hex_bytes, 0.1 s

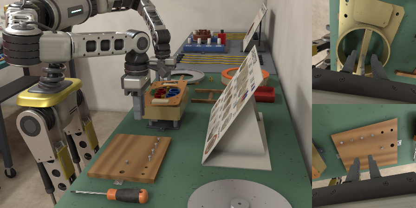R -62 387 938, 0 100 0, -23 0 -97, 21. L 17 473 1481, 0 100 0, 97 0 -24, 36. Base. Camera 529, -1 36 93, 100 4 0

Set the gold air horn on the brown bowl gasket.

800800800800800800CE5800800800800800800FFF800800800
